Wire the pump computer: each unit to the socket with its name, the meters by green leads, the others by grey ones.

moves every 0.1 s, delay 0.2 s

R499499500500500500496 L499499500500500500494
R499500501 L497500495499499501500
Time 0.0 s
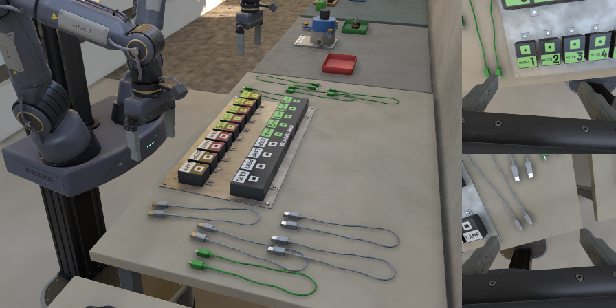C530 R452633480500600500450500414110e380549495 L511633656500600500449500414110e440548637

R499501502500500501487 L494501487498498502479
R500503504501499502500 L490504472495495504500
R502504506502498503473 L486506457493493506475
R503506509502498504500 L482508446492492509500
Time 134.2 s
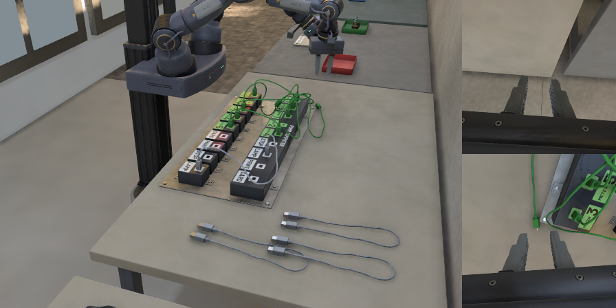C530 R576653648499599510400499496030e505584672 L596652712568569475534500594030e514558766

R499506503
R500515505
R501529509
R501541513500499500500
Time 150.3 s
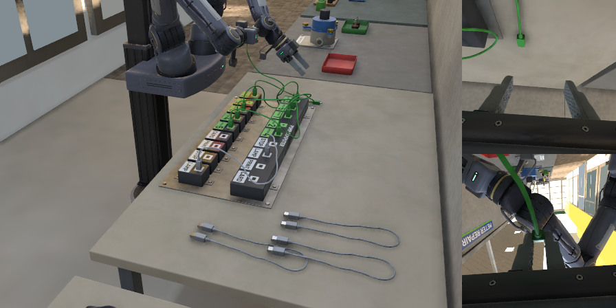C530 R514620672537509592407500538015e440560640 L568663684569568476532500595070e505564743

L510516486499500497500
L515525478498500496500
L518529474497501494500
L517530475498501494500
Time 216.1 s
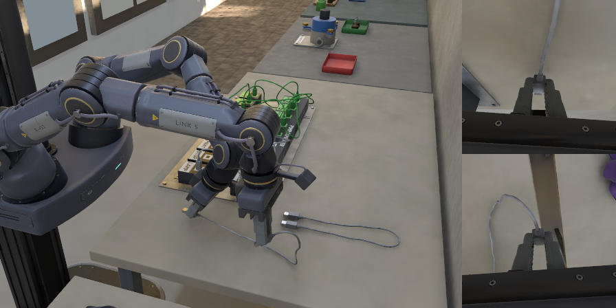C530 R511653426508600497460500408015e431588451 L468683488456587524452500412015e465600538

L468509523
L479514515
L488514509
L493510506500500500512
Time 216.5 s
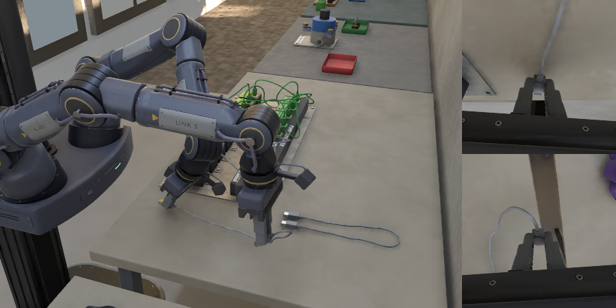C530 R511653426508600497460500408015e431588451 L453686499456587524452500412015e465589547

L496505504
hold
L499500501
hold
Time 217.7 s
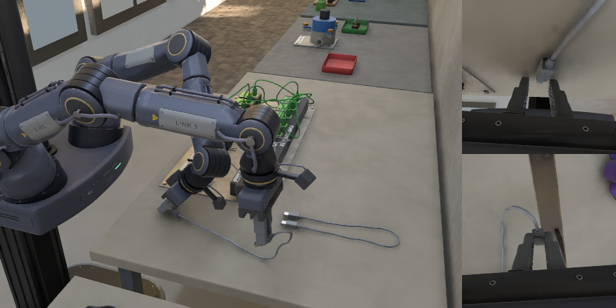C530 R511653426508600497460500408015e431588451 L451689500440573532452500412027e468598544

L498498501505501509500
L499499501502500503500
hold
hold
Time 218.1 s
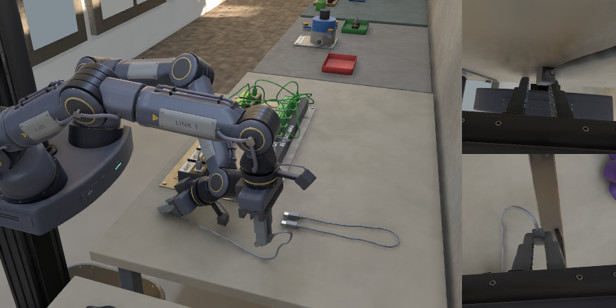C530 R511653426508600497460500408015e431588451 L451689501428557540452500412027e469612538

hold
L499490500
L499480500
L499475501
L499477502
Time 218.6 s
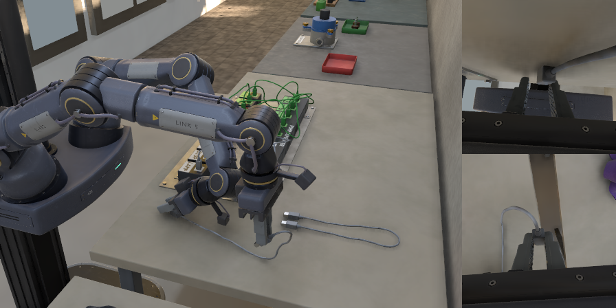C530 R511653426508600497460500408015e431588451 L451688501428557539452500412027e469611539

L499485501
hold
hold
hold
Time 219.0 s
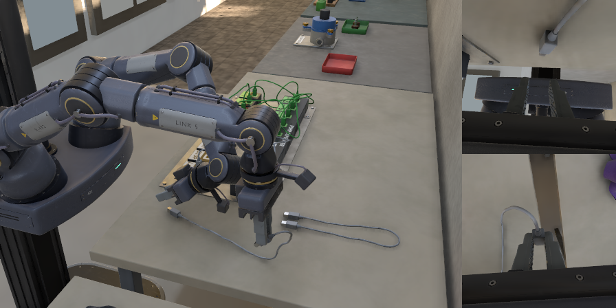C530 R511653426508600497460500408015e431588451 L451679501428557539452500412027e469605540

hold
L505500498497504497500
L513500495493508493503
L524501490487515486500e494491495
L533502486482521481500
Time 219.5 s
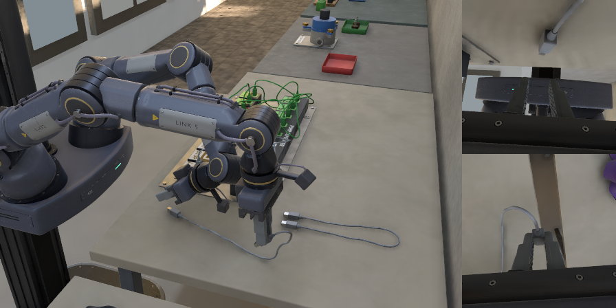C530 R511653426508600497460500408015e431588451 L451679501428557540452500412027e468605540

L539502483480524479500
L538501482481524480500
L531501485484519483500
L520500490489513488500
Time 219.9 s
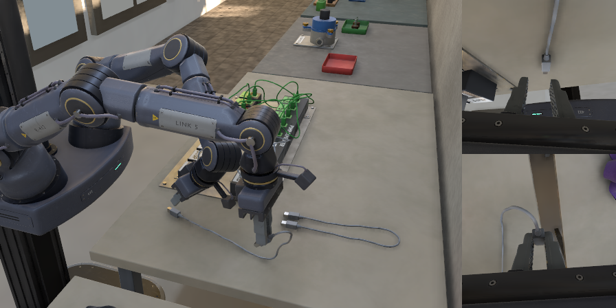C530 R511653426508600497460500408015e431588451 L464680495457581540429496430030e465599538

L509500496
L502499499498502498500
hold
hold
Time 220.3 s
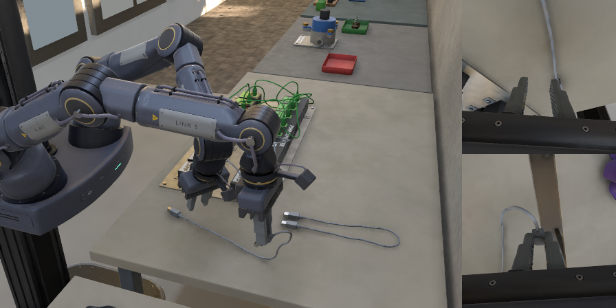C530 R511653426508600497460500408015e431588451 L474680490479592532416500446030e463593539

L486500506507494506500
L473500511514488512500
L464503514519484516500
L464505513521482518500
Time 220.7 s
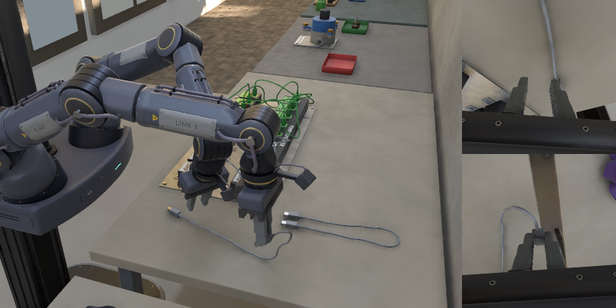C530 R511653426508600497460500408015e431588451 L472680491476591534417499444030e463594538

L474514510519484517500
L487520505514488513500
L495519502508493507500
L498512501
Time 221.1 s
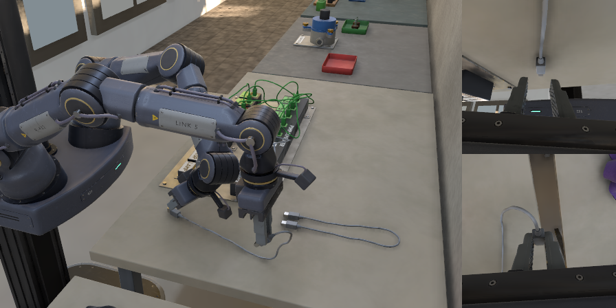C530 R511653426508600497460500408015e431588451 L459683495448571547432499426030e464606533

L500506501
L500503501499500500470
hold
hold
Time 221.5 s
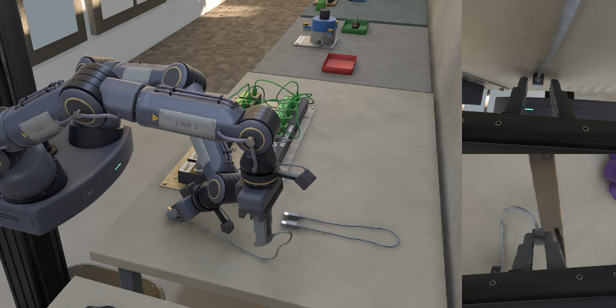C530 R511653426508600497460500408015e431588451 L458689495440564548437500422030e465615530

hold
hold
hold
L500498502
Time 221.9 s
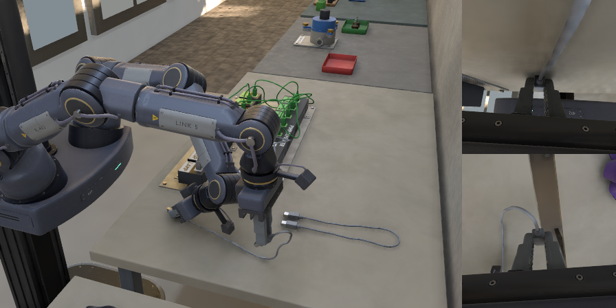C530 R511653426508600497460500408015e431588451 L458690495440564548437499422013e465615530

R497498505499500499500 L502491504498501501500
R495497509498500497500 L506483508494502503500
R491494516498499495500 L513470515486503508500
R487492522497499493500 L521460523479505511500e521476544
R484490529496499491500 L527455528474506512500
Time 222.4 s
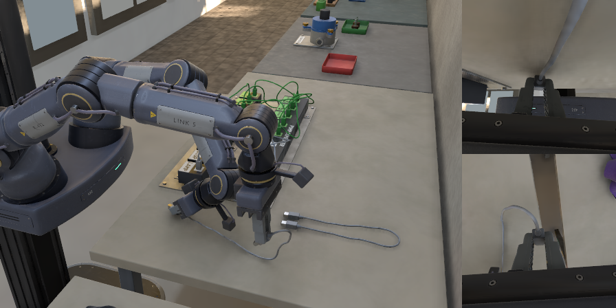C530 R510653428509599496460500408015e429585451 L459686496440565547436496423013e466612533

R482489533496499489500 L530454531471506511500
R480490535496499489500 L531454530469506508500
R480490534496499489500 L531455529468506505500
R480490535495498489500 L531454529467506501500
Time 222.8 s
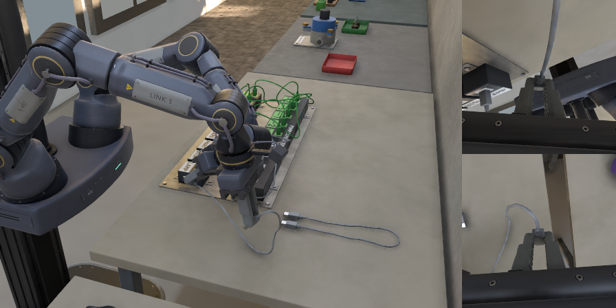C530 R506650437520598492461500408015e417569455 L468671505433568531434465434013e473601554

R480489534495498489500 L531455529468506497500
R480489535496499489500 L532455529468507493500
R480489534496499489500 L533458529469507491500
R480489534496499489500 L537466532470506489500
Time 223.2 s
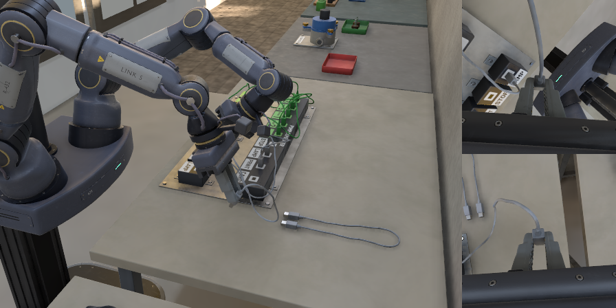C530 R497646452538591486464500407015e404557462 L483650519432574500430436467013e473591578

R480489534496499489500 L540476536471505488500e495503542
R480489535495499489500 L544487540473504486500
R480489535495499489500e476489525 L547495543475504484500
R480489534496499489500 L547499543478504482500
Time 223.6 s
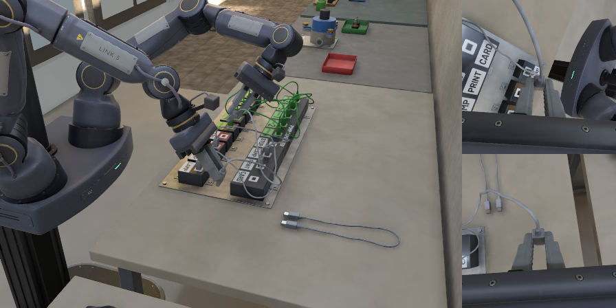C530 R488641466552583482465501406015e392550470 L498636532443578473419441501013e470587596

R480488532496499489500 L547500542480505479500
R482489530496499490500 L547500542482506476500
R485490526496499491500 L544500540485506476500
R489494518498500493500 L534500531489505481500
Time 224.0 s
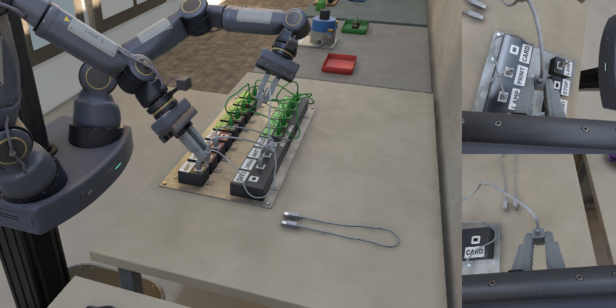C530 R480637480565573478467500406015e382546481 L518635550460577450408467522013e468593609

R492496511499500496500 L522500520494503487500
L509499508497502493500
R498499501500500499500
L498499499500500499500
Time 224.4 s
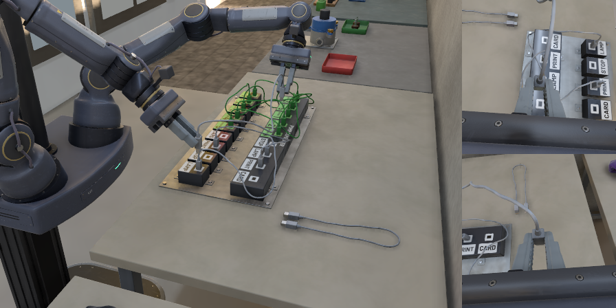C530 R476634489572565476468500405015e376545486 L533635564477576439405497531013e469598613

hold
hold
hold
hold
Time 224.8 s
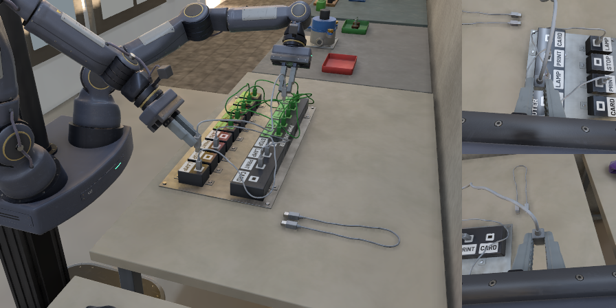C530 R476634489572565476468500405015e376545487 L534635565479576439405500532013e469598614

R498499498 L499498498
R498499497 L498498497
hold
hold
hold
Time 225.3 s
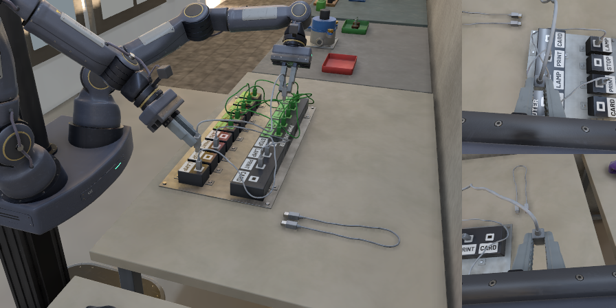C530 R475634489572565476468500405015e376545486 L534635564479576439405500532013e469598613

B499502500
B496511500
B490525500
B485539501
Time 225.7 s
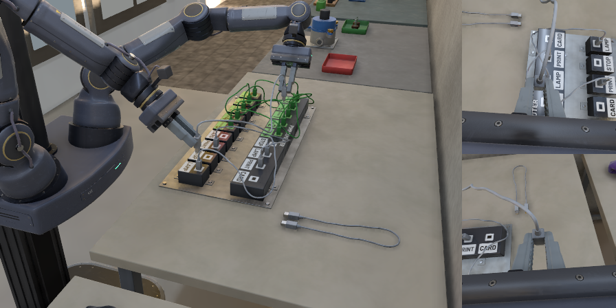C530 R475634489572565476468500405015e376545487 L533635564479577439405500532013e469597614

R499498504499500500500 B481548501
R499499502 B480551501
B481548501
B485538501
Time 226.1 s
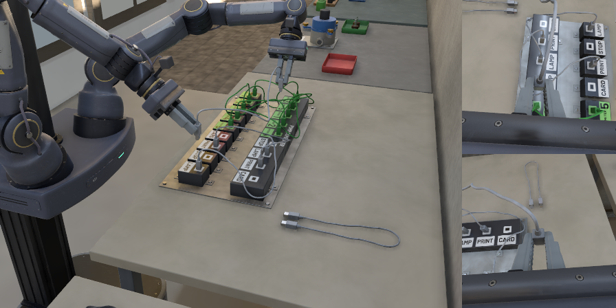C530 R475634507572565476468500405015e375545501 L532635583480577439405500532013e468597629

B490524501
hold
hold
hold
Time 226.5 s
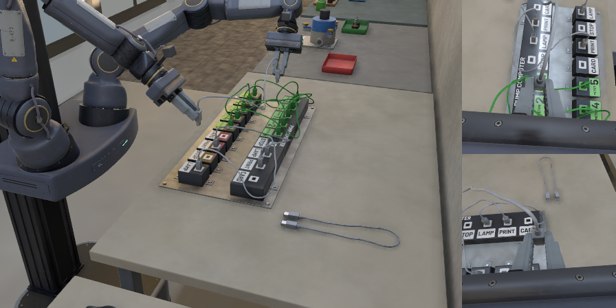C530 R474634523572564475468499405015e375545519 L532635599480576439405500531013e467597647

hold
hold
hold
hold
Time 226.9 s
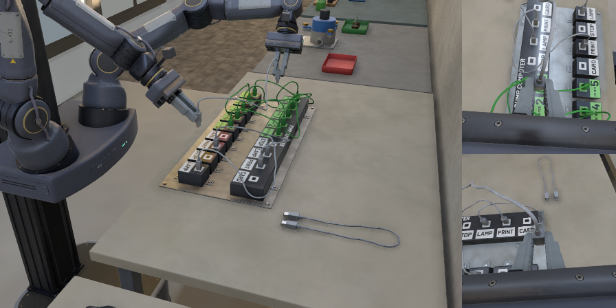C530 R474634521572565476468500405015e375545519 L532635597480577439405500532013e467597647

hold
hold
hold
hold
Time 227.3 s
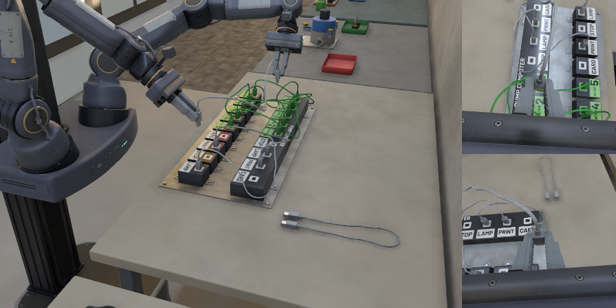C530 R474634522572565476468500405015e375545519 L532635598480576439405500531013e467597647

R499505506 L497504493
R501512514 L496511485
R503522526 L495522473
R504531536 L494530463
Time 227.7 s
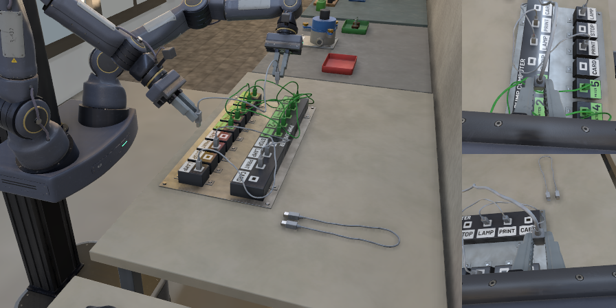C530 R474636523572565476468500405015e375545520 L531636596480577439405500532013e466597647

R505537541 L492536457
R505541542500500499500 L492539456499500499500
R504543536 L493542462
R502544527 L494542471
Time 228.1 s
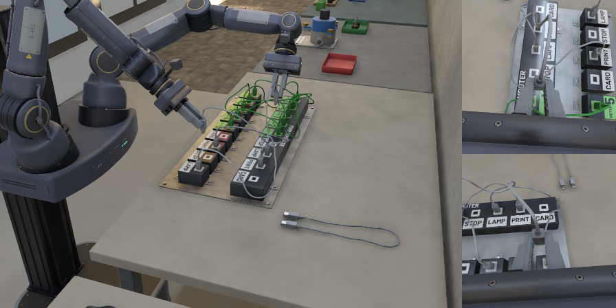C530 R476649538572564475468500405015e384549538 L529650581479576439405500532013e468600646

R501541518e523528536 L495540480
R500537511e520525528 L497536488500501499500
R499524505 L498524495
R498514501 L498514498
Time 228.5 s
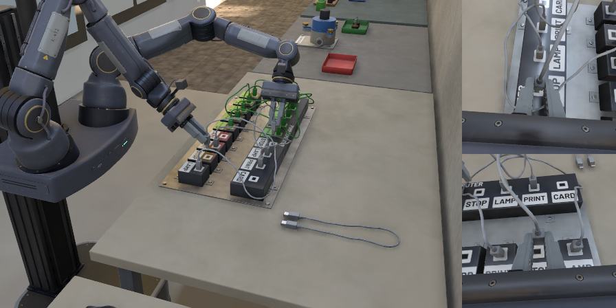C530 R478667549573564475468499405015e394561557 L528667570480576438405501532013e472607643

hold
L499500500
R499499499
hold
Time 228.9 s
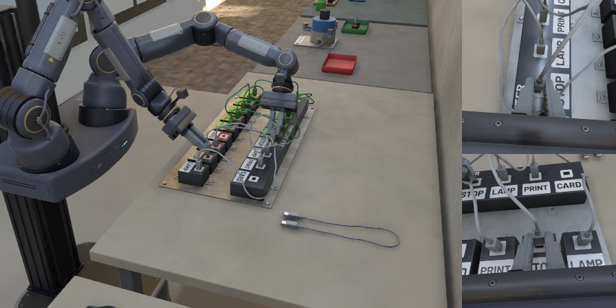C530 R477672550573564475468500405015e399565561 L527673569480576438405501533013e473611643

hold
hold
L499499500
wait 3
R499500500 L499500500
R499502501 L498502500
R499504501 L498503500
R499505500 L499504500
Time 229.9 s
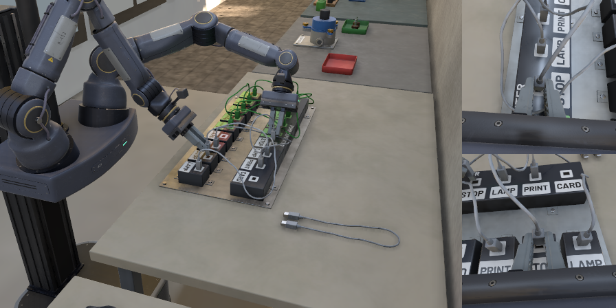C530 R478672550573564475468500405015e399565561 L528673569480576438405501533013e473611643

R499506499 L499505499
R499506499 L499506499
R499506499 L498505500
R499507499 L499507500
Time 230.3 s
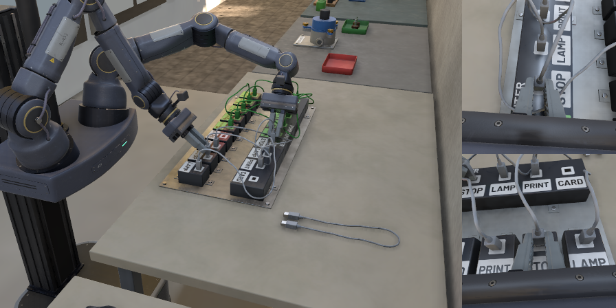C530 R478675550573564475468500405015e400567562 L528675570480576438405501533013e473612643

R499508499 L499508500
R499508499 L498508500
R499511499 L498510500
R500512499 L499512500
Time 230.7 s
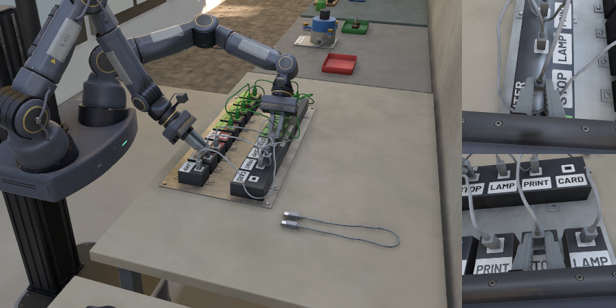C530 R478676550574563475468500405015e402568563 L528676570480576438405502533013e473613643

R500514499 L499514500502500501500
R500514499 L498515499
R500500499500500501500 L500499499501500500500
R500500499501500502500 L499499499
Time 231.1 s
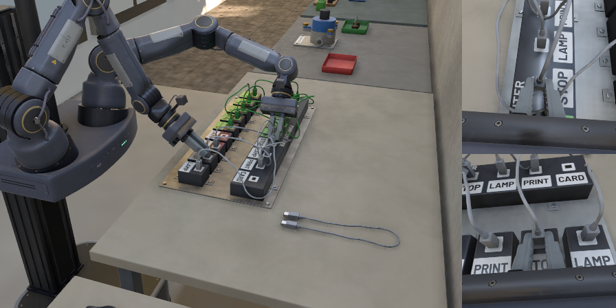C530 R478677550574562475468500405015e403569563 L528677570480575437405502532013e473614643

hold
hold
hold
hold
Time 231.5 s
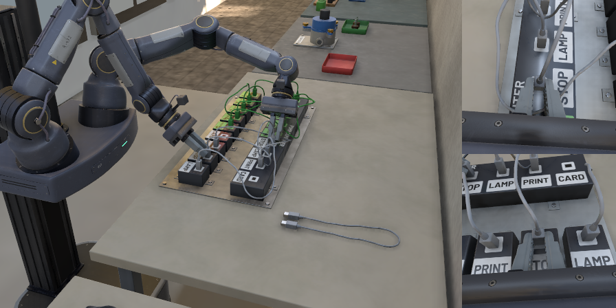C530 R478677550573563475468500405015e403569563 L528677569479576438406501533013e473614643

hold
R499500499500500501515 L499499500500500500517
hold
hold
hold
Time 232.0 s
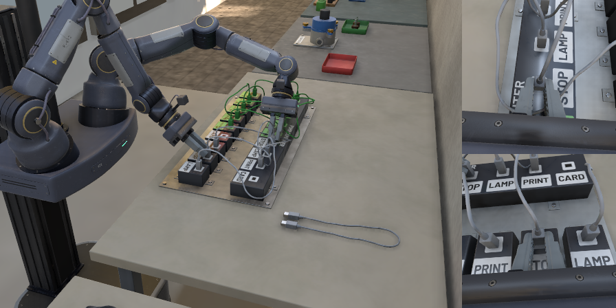C530 R478677550573564475468500405015e403569562 L528677569480576438405501533013e473613643

R499500500
hold
R497498500 L498497500501499500500
R491491502 L499491502
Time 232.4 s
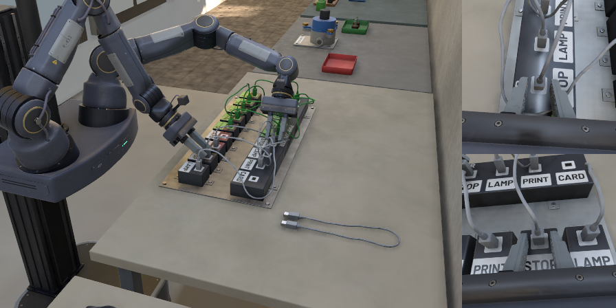C530 R478678550573564475468500405030e403569562 L528677570480576438405501533030e473613643

R485481504501500501500 L500482504502498501500
R480464506501500503500 L501471505505493502500
R482454505502500505500 L502465505510486503500
R494454499503499507500 L502464505514478504500
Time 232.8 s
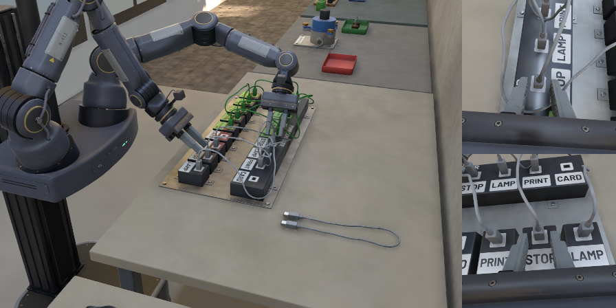C530 R474673551572565475468500405030e399565561 L528673571480577439405499530030e473611643

R511464490503499509500 L503467504516473505500
R531478480503500510500 L505470502516469505500
R544490473502500510500 L508474499515467504500
R550497469502499509500 L513483493512466502500
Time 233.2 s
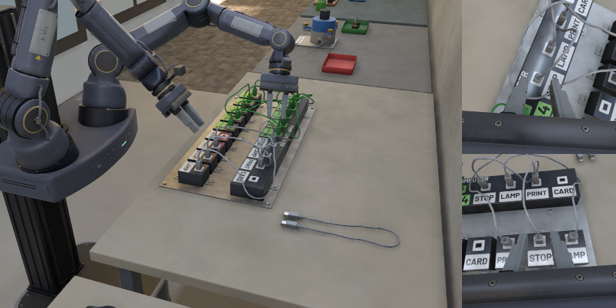C530 R474656550565573479468500405030e390553544 L529659573493587451401490497030e468595641

R552498468503498509500 L519490488510465501500
R551498467503499508500 L523495483508465500500
R552498467503499508500 L525498480506464499500
R552499468503499509500 L526499479504464497500
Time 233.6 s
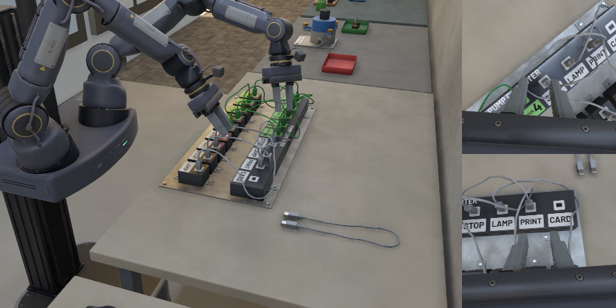C530 R496654538554582482469500405030e406556526 L536653570510594467414491449030e464583631

R551498468503499509500 L526499480503465495500e505503463
R551498469503499508500 L525499480501466493500
R546497472503499507500 L522499483500470493500
R533498479502499505500 L515498488499479495500
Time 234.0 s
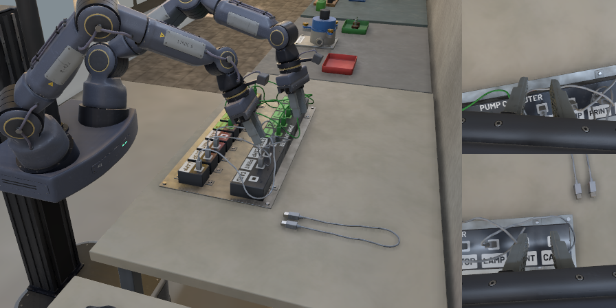C530 R515654527544588485469500405030e422567512 L546653563525595480444498417030e466582616

R521497487501499503500 L508498493499487496500
R509497495 L503499497
R502498498
hold
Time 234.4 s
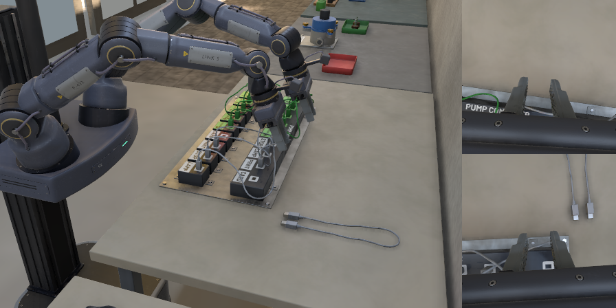C530 R531653517536593489471500404030e434581508 L554652557538592491475500403030e467583605

hold
B501498500
R499499500 B504489500
B509475500
B515460499
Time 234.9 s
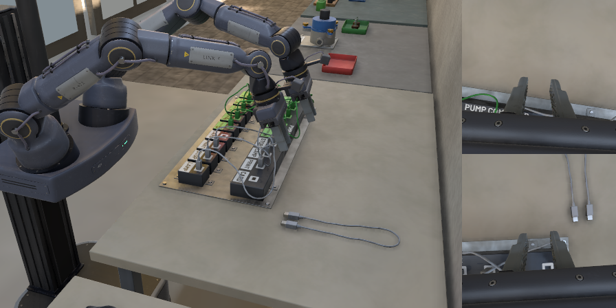C530 R531653517536592489471500404030e434582507 L554652557538592490475500403030e467583604

B519451499
B520447499
B518453499
B514462499
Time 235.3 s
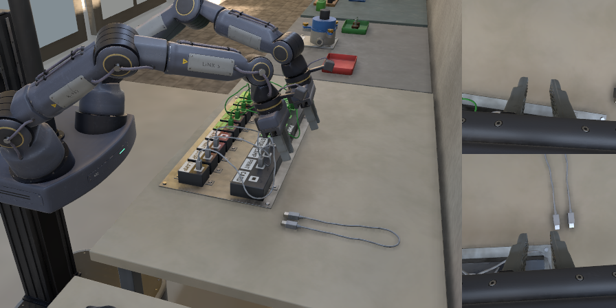C530 R531653501536592488470500405030e435582492 L555652541538592490475500403030e468583588

B508478499
hold
hold
hold
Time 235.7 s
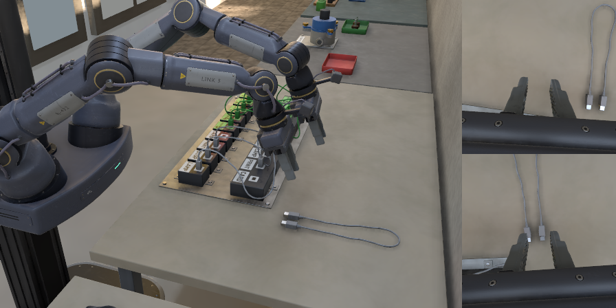C530 R532653483537592489470500405030e435582475 L555653523538592491475501403030e468583572

hold
hold
hold
hold
